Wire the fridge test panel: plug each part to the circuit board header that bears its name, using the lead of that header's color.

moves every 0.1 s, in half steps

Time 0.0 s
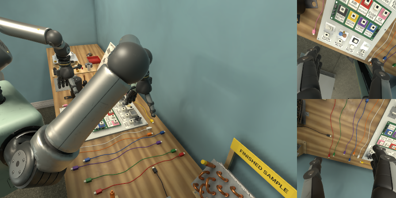C532 R501627438499600500427500569126t500425645i523574647m500574647r477574647e493544362 L399641497500600500573500432126t500576645i523426647m500426647r477426647e327551481

R500498497 L500498497
R500496497 L500496497
R500488497e500492503 L500488497e504490501
R499478496e501480504 L500476497e504478501
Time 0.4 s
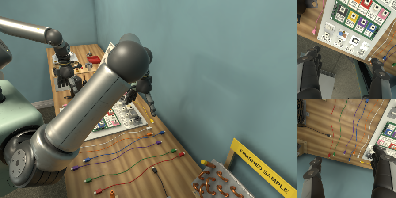C532 R501625438499600500427500569126t500425645i523574647m500574647r477574647e492543362 L399639497500600500573500432126t500576645i523426647m500426647r477426647e327550481

R499468496e501470504 L500466497e504466501
R499460496e500462506 L499460496e504460501
R500452497e499458504 L499452496e504456499
R500446497e496456504 L500446497e504454499
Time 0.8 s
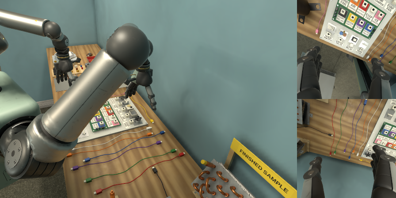C532 R501616438499600500427500569126t500425645i523574647m500574647r477574647e492535362 L399630497500600500573500432126t500576645i523426647m500426647r477426647e327542481

R499452499e497458506 L500452497e506456500
R499454499e499458504 L500454497e506456500
R500456497e499458504 L499456499e504456501
R500456497e499458504 L499454499e504458501
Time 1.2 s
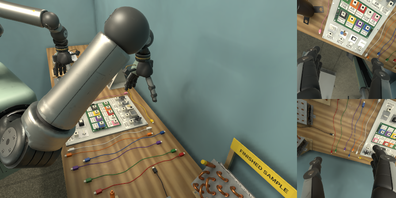C532 R501607438499600500427500569126t500425645i523574647m500574647r477574647e492525362 L399621497500600500573500432126t500576645i523426647m500426647r477426647e327532480

R499460496e501462504 L499458496e506460503
R499458496e501460504 L500458497e506458503
R500456497e499460504 L500458497e506456503
R500454497e499458504 L500454497e506456500
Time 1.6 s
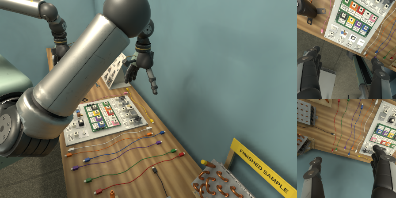C532 R501597438499600500427500569126t500425645i523574647m500574647r477574647e492516362 L399611497500600500573500432126t500576645i523426647m500426647r477426647e327523481

R500460497e501460504 L499458496e504458501
R499458496e501460504 L499458496e506458503
R499458496e501460504 L500458497e506458503
R500456497e499460504 L500454497e506456500
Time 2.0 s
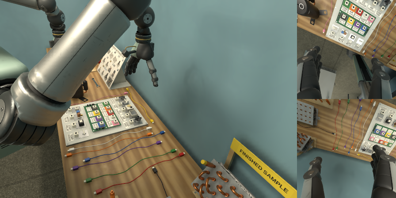C532 R500589438499600500427500569126t500425645i523574647m500574647r477574647e492507362 L399603497500600500573500432126t500576645i523426647m500426647r477426647e327514481

R500456497e499460504 L500454497e506458500
R500458497e500460506 L500458497e506460503
R499460496e500460506 L499460496e506460503
R499458496e501460504 L499458496e504458501
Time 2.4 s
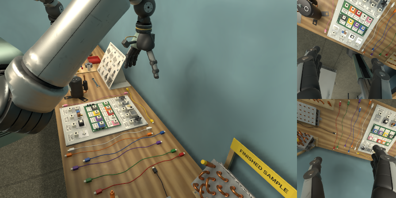C532 R501579438499600500427500569126t500425645i523574647m500574647r477574647e492498362 L399593497500600500573500432126t500576645i523426647m500426647r477426647e327505481

R500456497e501460504 L500456497e504456501
R500462497e501462504 L500460497e506458503
R500470497e503464506 L500468497e507462507
R499480496e504476504 L499480496e506474506
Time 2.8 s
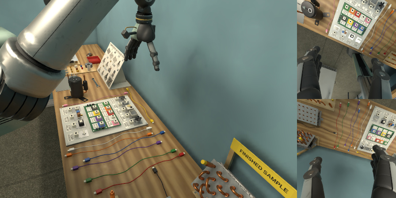C532 R501571438499600500427500569126t500425645i523574647m500574647r477574647e492489362 L399586497500600500573500432126t500576645i523426647m500426647r477426647e327496481

L500488497
hold
hold
hold
hold
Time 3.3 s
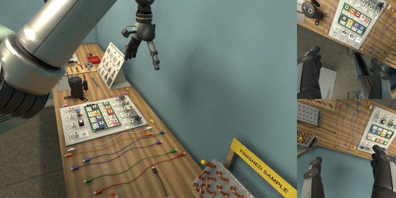C532 R501571438499600500427500569126t500425645i523574647m500574647r477574647e493488362 L399585497500600500573500432126t500576645i523426647m500426647r477426647e327495481

B500499498
B500497488
R501498496 B500493473
B500488457
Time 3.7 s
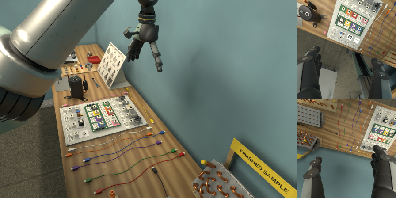C532 R505571431500600499431500573126t500425645i523574647m500574647r477574647e493488357 L406585496501600500569499428126t500576645i523426647m500426647r477426647e332495482

L507496490 B499484444
B499482435
B499481431
B499480431
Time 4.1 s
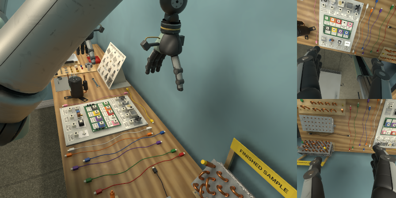C532 R522571398499600500447499585126t500425645i523574647m500574647r477574647e495488330 L438585481500600500554500416126t500576645i523426647m500426647r477426647e360494484

B498481433
B499484441
R494496500 B499488453
B500491466
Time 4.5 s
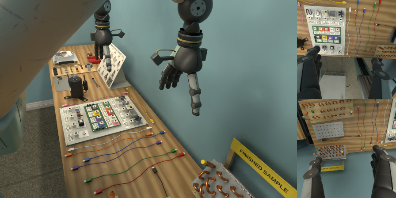C532 R529571369499600500461499592126t500425645i523574647m500574647r477574647e492488305 L460585465500600500539500408126t500576645i523426647m500426647r477426647e386495480

B500495482
hold
hold
hold
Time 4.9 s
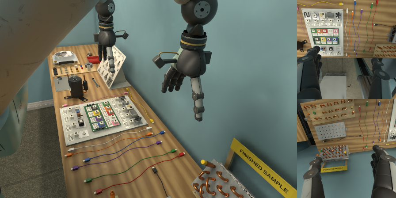C532 R530571367499600500463500593126t500425645i523574647m500574647r477574647e491488301 L463585463500600500538500407126t500576645i523426647m500426647r477426647e390495479

hold
hold
hold
hold
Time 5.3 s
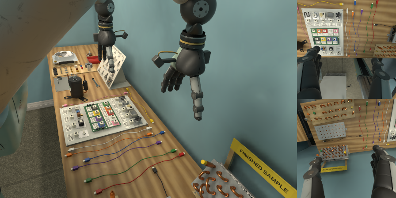C532 R530571367499600500463500593126t500425645i523574647m500574647r477574647e491488302 L462585464500600500538500407126t500576645i523426647m500426647r477426647e390495479

hold
hold
hold
Li500498499r500498499
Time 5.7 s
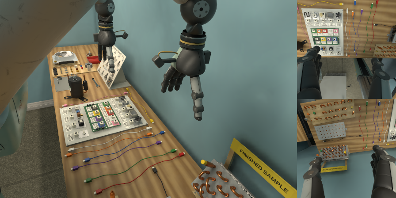C532 R530571367499600500463500593126t500425645i523574647m500574647r477574647e491488301 L462585464500600500538500407126t500576645i523426647m500426647r477426647e390495479

Li500490495r500490495
Li500486493r500486493
Li500480489r500480489
Li500485491r500485491
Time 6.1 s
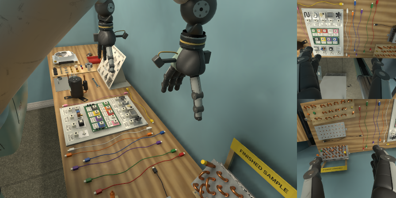C532 R530571367499600500463500593126t500425645i523574647m500574647r477574647e491488301 L462585464500600500538500407126t500576645i523412640m500426647r477412640e390495479

Li500487491r500487491
Li500491493r500491493
hold
hold
hold
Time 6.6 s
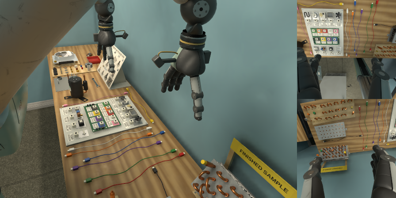C532 R530571367499600500463500593126t500425645i523574647m500574647r477574647e491488301 L462585464500600500538500407126t500576645i523398630m500426647r477398630e390495479

L497500500500496500500
L496502504501490499500
L492502509501484499500
L487504513501476499500e493500502
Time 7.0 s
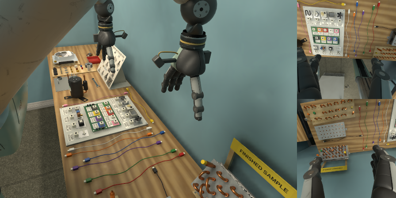C532 R530571367499600500463500593126t500425645i523574647m500574647r477574647e491488301 L462586465501600501544500410126t500576645i523398630m500426647r477398630e389495480

L486506517501470499500e490500502
L486510520503464497500e489504503
L483512523503458497500e485508504
L481514526503452497500e480508506
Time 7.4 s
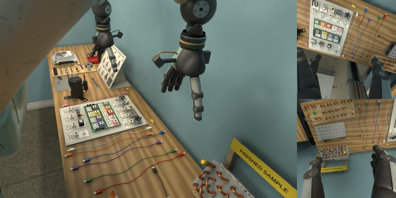C532 R530571367499600500463500593126t500425645i523574647m500574647r477574647e491488301 L460588469502600502563500422126t500576645i523398630m500426647r477398630e385496481

L478516529501448496500e479510507
L475518529501442496500e476512510
L472520529503438494500e476512507
L471524527501434496500e475514509
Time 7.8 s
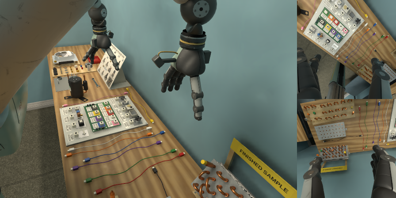C532 R530571367499600500463500593126t500425645i523574647m500574647r477574647e491488301 L455592476504600504589498454126t500576645i523398630m500426647r477398630e379499483

L469526526500432494500e475516509
L468528525498430493500e472518509
L469530523498426493500e472520509
L468532519497424494500e475522509
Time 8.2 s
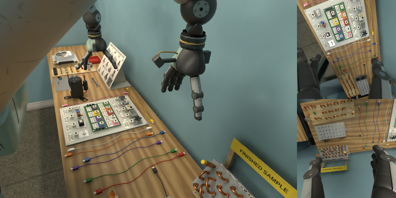C532 R530571367499600500463500593126t500425645i523574647m500574647r477574647e491488301 L448598482506600506600493505126t500576645i523398630m500426647r477398630e372504485

L466536515497424494500e478524509
L469538512496422493500e476526510
L470538508496422493500e478528509
L470538502494424494500e479528510
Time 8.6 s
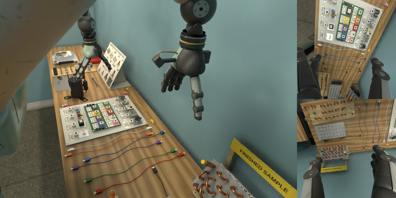C532 R530571367499600500463500593126t500425645i523574647m500574647r477574647e491488302 L442606486508599506580490558126t500576645i523398630m500426647r477398630e366510487

L472540498493424493500e480530509
L473540496493426493500e480532509
L476540493491428494500e483532509
L477538489493430496500e487532510
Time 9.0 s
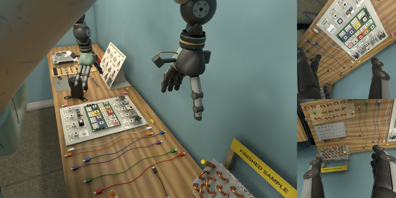C532 R530571367499600500463500593126t500425645i523574647m500574647r477574647e491488302 L436617486510599505530492595126t500576645i523398630m500426647r477398630e360517489

L480536486493434496500
L483534483493438496500
L486532483491442497500e490534510
L487530479490446496500e493534507
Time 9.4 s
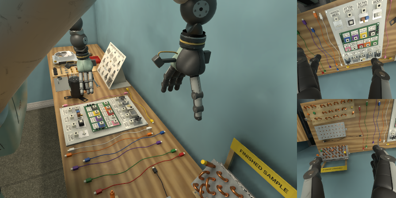C532 R530571367499600500463500593126t500425645i523574647m500574647r477574647e491488302 L433624484510599505489497599126t500576645i523398630m500426647r477398630e358524490

L488528480493450496500e494528506
L491524480494456497500e496528507
L491522480493462499500e499528507
L494518483494466497500e497526506
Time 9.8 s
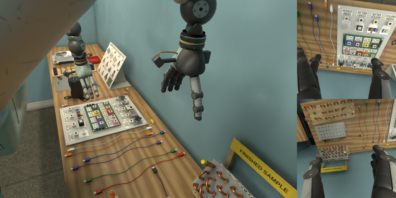C532 R530571367499600500463500593126t500425645i523574647m500574647r477574647e491488302 L431631480512599502451504587126t500576645i523398630m500426647r477398630e356529491

L494514486496470499500e497522506
L494512486496476499500e500516503
L494510486496480499500e501514501
L496506490497486500500e503514503
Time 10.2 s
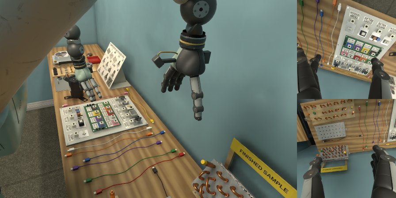C532 R530571367499600500463500593126t500425645i523574647m500574647r477574647e491488302 L430634477512599501435507576126t500576645i523398630m500426647r477398630e356532492

L498502493500492500500e504512504
Le501508504
L497498497500500500500
hold
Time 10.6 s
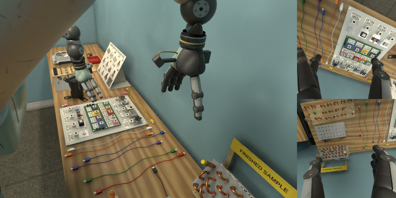C532 R530571367499600500463500593126t500425645i523574647m500574647r477574647e491488302 L430635477512599501433507574126t500576645i523398630m500426647r477398630e356532492

hold
hold
hold
hold
L497496494
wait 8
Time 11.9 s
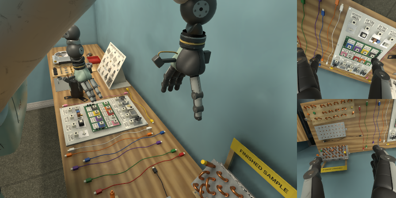C532 R530571367499600500463500593126t500425645i523574647m500574647r477574647e491488302 L430634476512599501433507574126t500576645i523398630m500426647r477398630e356532492

L516506515500506500500t500497500m500504500
L537518533500510500500t500493500m500507500
L553532546499512499500t500490500m500510500
L559546549499514499500t500489500m500510500
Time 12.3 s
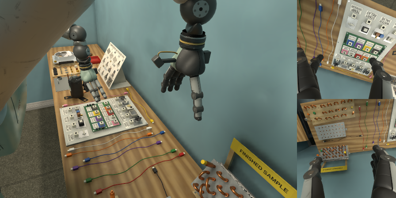C532 R530571367499600500463500593126t500425645i523574647m500574647r477574647e491488302 L435637481512599500437508577121t500571645i523398630m500432647r477398630e359545495

L541566521496518504500t500491500m500510500e541638506
L515582481493520513500t500492500m500510500e550612501
L488574446490518519500t500494500m500511500e549578498
L466560426486514526500t500494500m500511500e548548499
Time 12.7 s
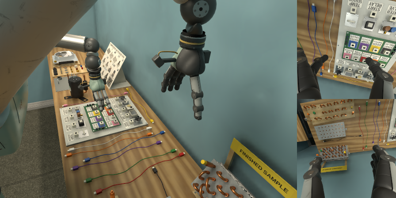C532 R530571368499600500463500593126t500425645i523574647m500574647r477574647e491488301 L441655481503600492448509585095t500559646i523398630m500446647r477398630e368568495

L452552414483510529500t500494499m500511500e550522504
L446548412483510529500t500493499m500511500e552514503
L441550409483510531500t500492499m500511500e552522501
L438550409483508531500t500491500m500512500e555526498
